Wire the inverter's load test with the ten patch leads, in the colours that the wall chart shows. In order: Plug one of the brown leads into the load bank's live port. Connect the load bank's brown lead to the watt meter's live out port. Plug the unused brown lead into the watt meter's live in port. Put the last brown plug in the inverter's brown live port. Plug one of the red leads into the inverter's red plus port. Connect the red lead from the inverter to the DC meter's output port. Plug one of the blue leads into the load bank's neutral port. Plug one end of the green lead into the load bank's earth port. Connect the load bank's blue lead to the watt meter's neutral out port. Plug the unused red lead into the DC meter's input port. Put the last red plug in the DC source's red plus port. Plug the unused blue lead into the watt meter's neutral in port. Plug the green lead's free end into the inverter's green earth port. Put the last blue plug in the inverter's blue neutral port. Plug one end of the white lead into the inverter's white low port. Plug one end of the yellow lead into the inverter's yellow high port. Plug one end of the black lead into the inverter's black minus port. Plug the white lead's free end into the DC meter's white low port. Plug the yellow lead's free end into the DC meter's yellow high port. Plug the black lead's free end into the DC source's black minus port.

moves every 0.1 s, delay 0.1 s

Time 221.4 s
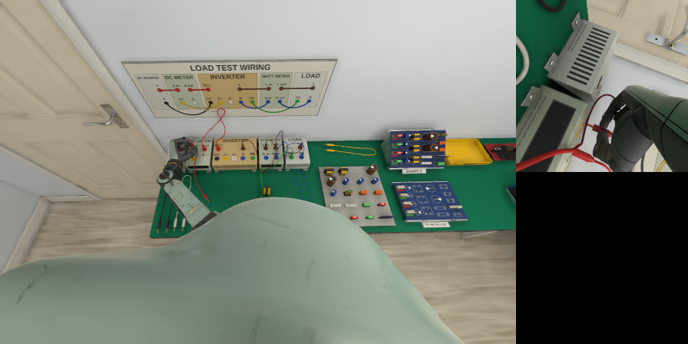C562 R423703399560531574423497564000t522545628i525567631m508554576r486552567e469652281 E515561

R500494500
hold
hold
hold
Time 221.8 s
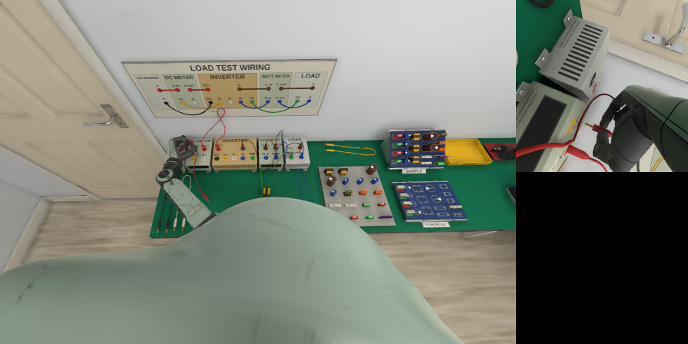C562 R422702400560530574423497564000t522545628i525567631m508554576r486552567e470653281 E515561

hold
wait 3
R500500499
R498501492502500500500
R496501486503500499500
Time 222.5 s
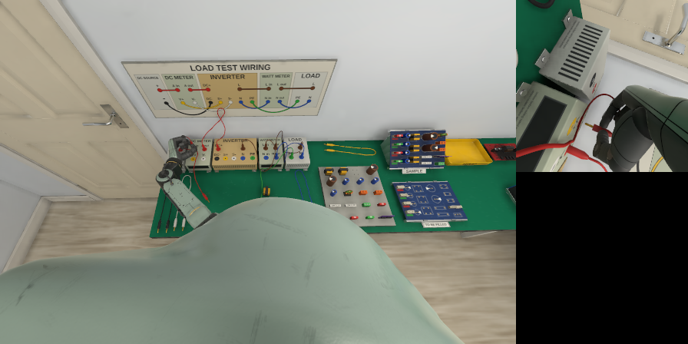C562 R422702398560530574423496564000t522545628i525567631m508554576r486552567e470653280 E515561

R497504489
R499506496t504520489i504479487
R500505500t503516492i503483490m500500499r500501499
R500503502t502512494i502487492m500501498r500501498
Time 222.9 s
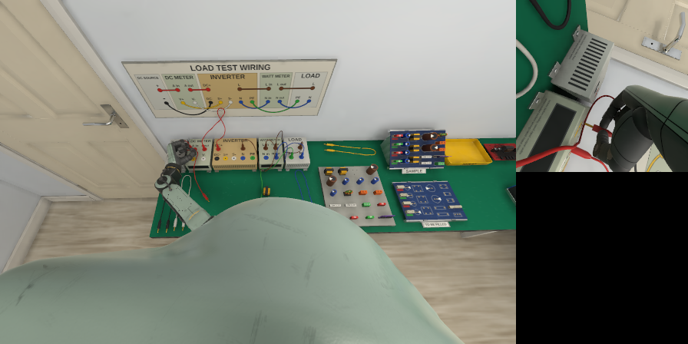C562 R421704395560528575423496564000t522545628i524567631m508554575r486552567e469653279 E515561

R501501504t502510495i502489494m500500499r500500499
R502500506
R502500507m500499501r500500501
R502500508
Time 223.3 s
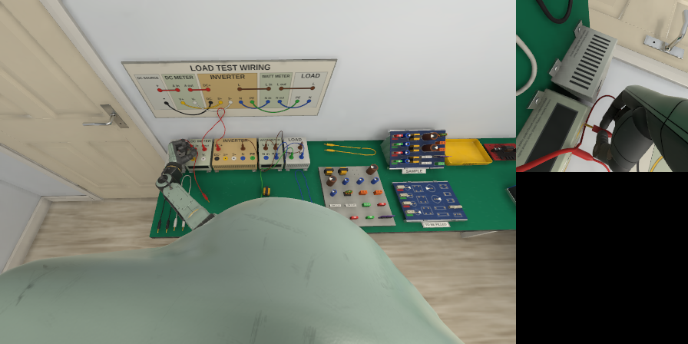C562 R422704398560528575423496564000t522544629i524567631m508554575r486552566e468652281 E515561

R502500508
R502500508
R502500508
R502500507
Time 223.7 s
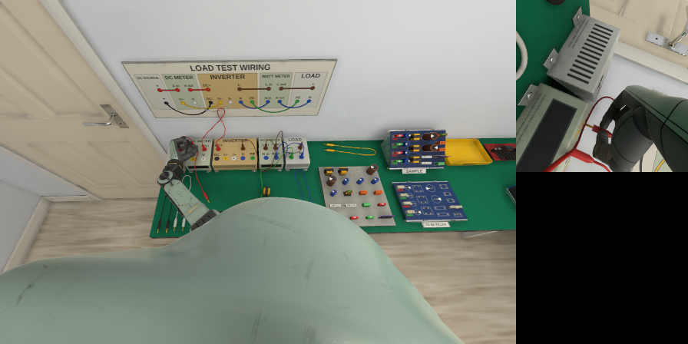C562 R423704401560528575423496564000t522544629i524567631m508554575r486552567e468651284 E515561

R502500507
R502500508
R502500508
R502500507
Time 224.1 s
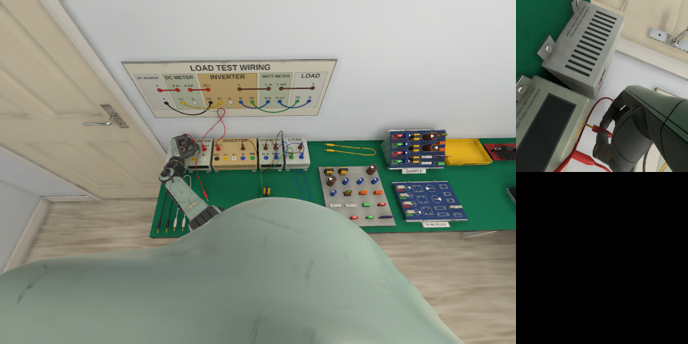C562 R424704405560528575423496564000t522544629i524567631m508554575r486552567e467649286 E515561

hold
hold
R499496496
R498492490
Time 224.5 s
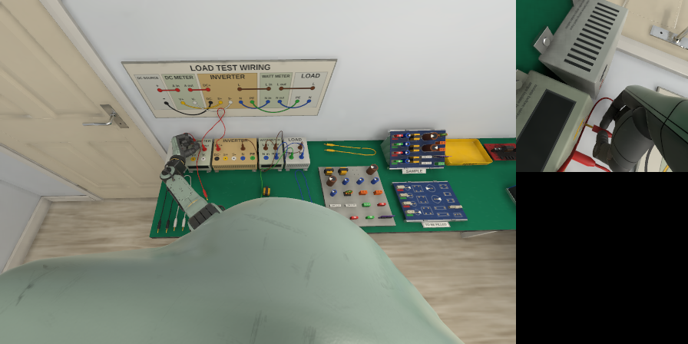C562 R423703404560528575423496564000t522544629i524567631m508554575r486552567e467649286 E515561

R497490485
R497490485
R498494490
R499498497
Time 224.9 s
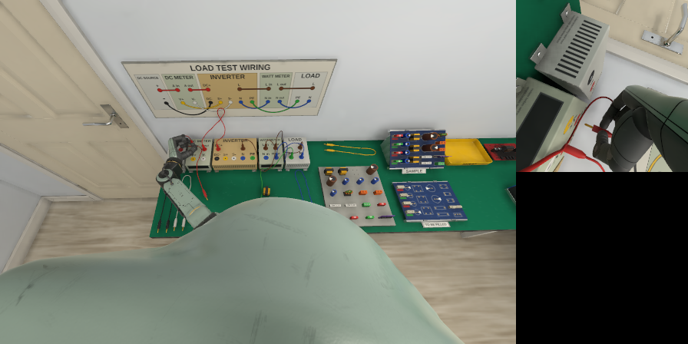C562 R422700400560528575423496564000t522544629i524567631m508554575r486552567e470653281 E515561

hold
hold
R500503501498500501500
R499506501496500501500
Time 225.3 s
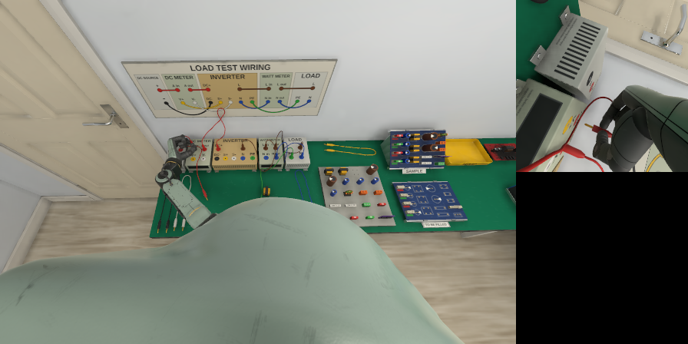C562 R422701400560529574423496564000t522544629i524567631m508554575r486552567e470653281 E515561

R499508500
R500508500499500500500
R500506500
R500504501
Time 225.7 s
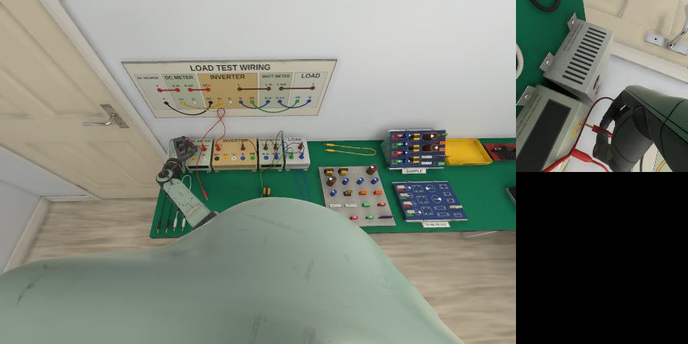C562 R422704400560531574423498564000t522544629i524567631m508554575r486552567e469652282 E515561

R500504500
R500503500
R500503500
R500503500
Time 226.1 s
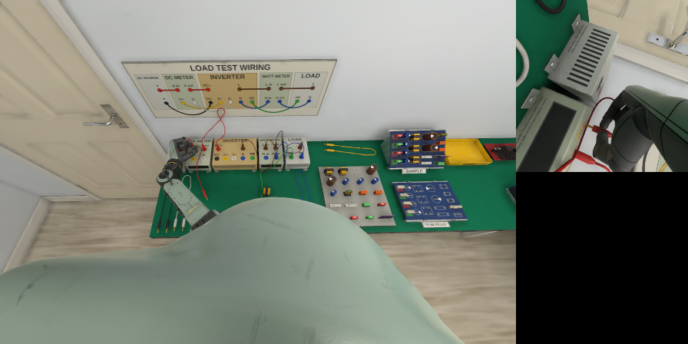C562 R422705400560531574423498564000t522544629i524567631m508554575r486552567e468651283 E515561

R500502500t501511494
Rt502512494i503488493r500499501
Rt502514492i503486491
Rt503516491i503484490
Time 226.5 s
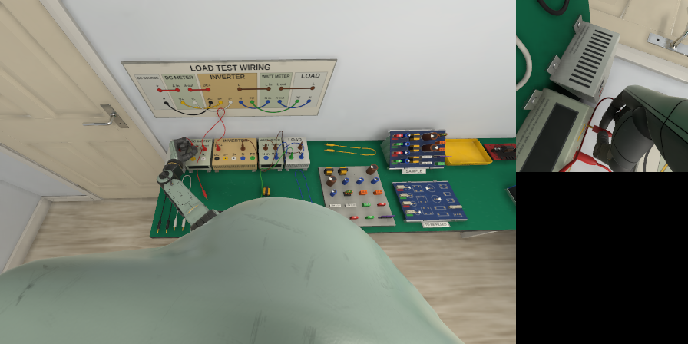C562 R422706400560531574423498564000t521545628i527567632m508554575r486552567e468651283 E515561

Rt503518489i502482488
R501501499t504520488i503480487
Rt504521488i505479486
Rt504517490i504483489m500501499r500501499
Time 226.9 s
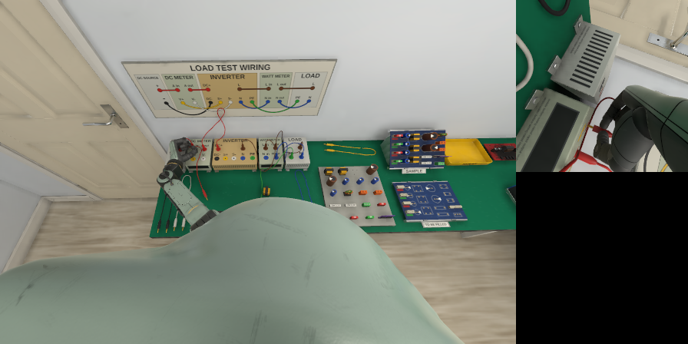C562 R422706400560531574423498564000t521545628i524567632m508554575r486552568e468651283 E515561

R501502500t503516491i503484490m500501500
R501503499t504519489i504481487
R501504499t504521487i504479485m500500501
R501505499t504523485i504477483
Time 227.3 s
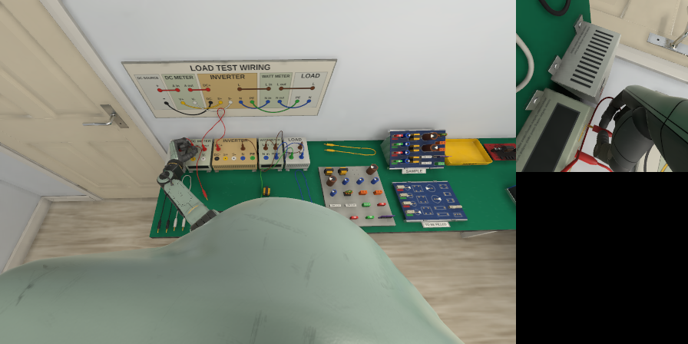C562 R422707400560531574423497564000t521545628i525567632m508555575r486552567e468651283 E515561

R501506499t505525483i505475481
R501507499r500499501
R502508499
R502510498
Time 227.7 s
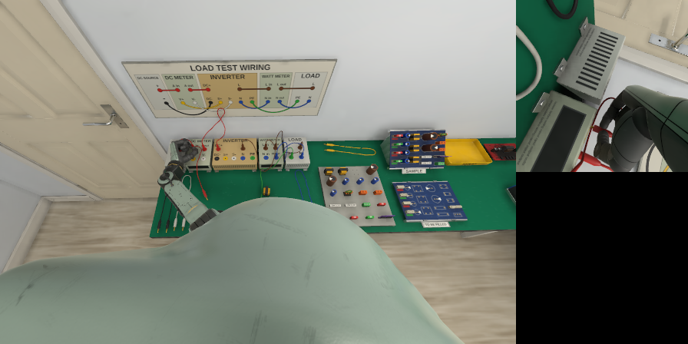C562 R422708400560531574423497564000t521545628i525567631m508555575r486552567e467651284 E515561

R502512498
R502512498
hold
R502510498
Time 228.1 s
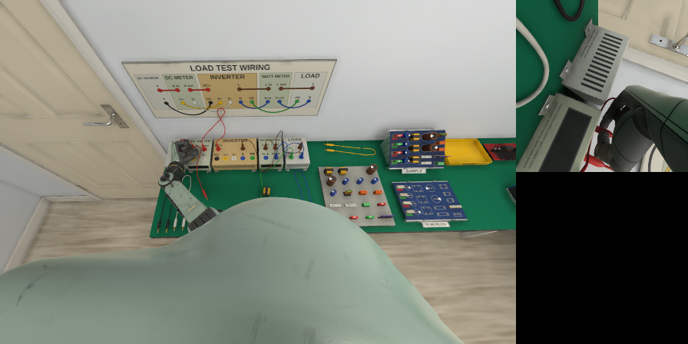C562 R422709400560531574423496564000t520545628i524567632m508555575r486551568e466650285 E515561

hold
hold
R501505499t504518490i504481488
R501501500500500500500t501506497i501494497
R500500500t500499500i500501500
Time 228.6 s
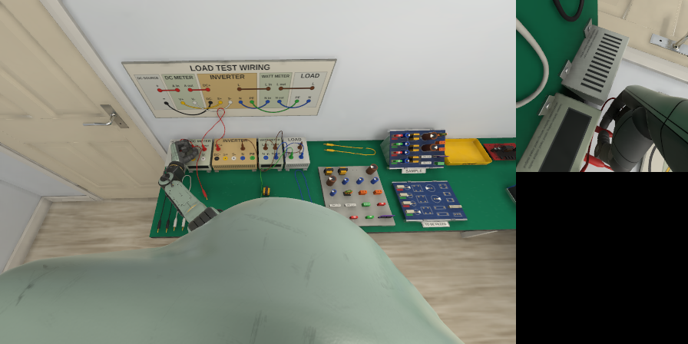C562 R422709400560532574423497564000t520545628i525567632m508555575r486551568e467650284 E515561

hold
Rt500499500i500501500
Rt500499500i500501500
Rt500496500i499503500
Rt501494500i499506499m500499505r500498504
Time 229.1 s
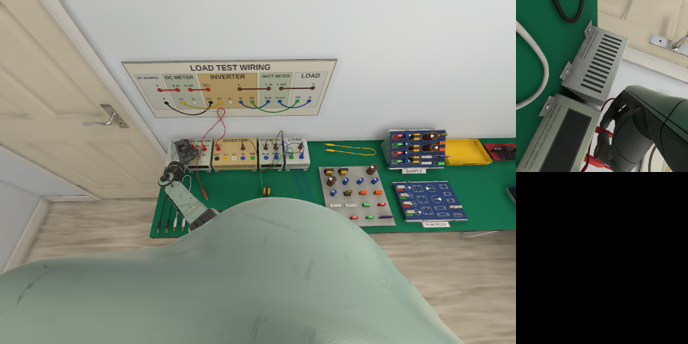C562 R422709399560531574423496564000t520543628i524570632m508555575r486551568e467650284 E515561

R499499498t502496500i500504499m500498509r500499506
R496497495t502499500i500501499m500498509r500499506
R492493490m500500507r500499507
R489489486m500500505
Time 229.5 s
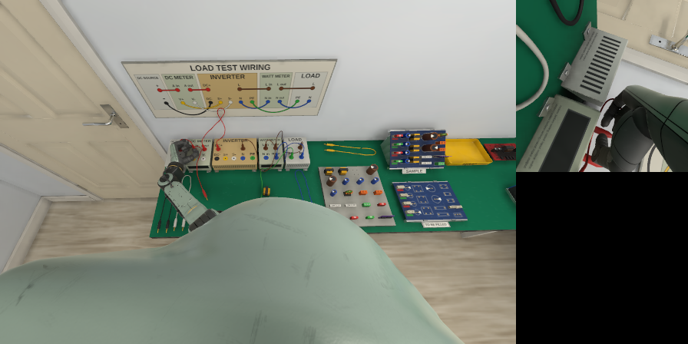C562 R420708397560531574423496564004t522539628i524574631m508552586r486549575e467651282 E515561

R489484484497499500500r500499504
R490480484493497501500
R493481486491496502500m500500501
R497483489489495502500r500500501
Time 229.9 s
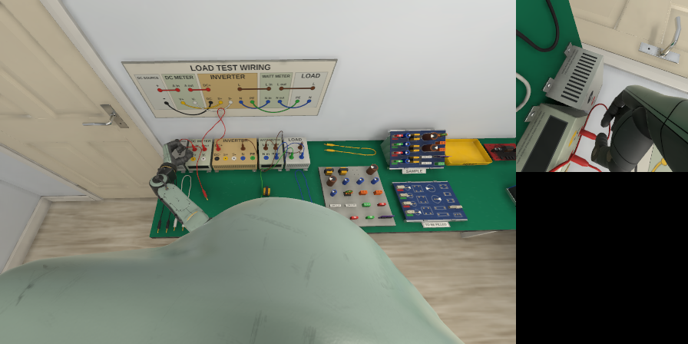C562 R416700390556539573421501561004t522539628i524574631m508552589r486548579e471655276 E515561

R499483490487494502500
R500484489486494502500
R502484488486494502500
R505485487485494503500
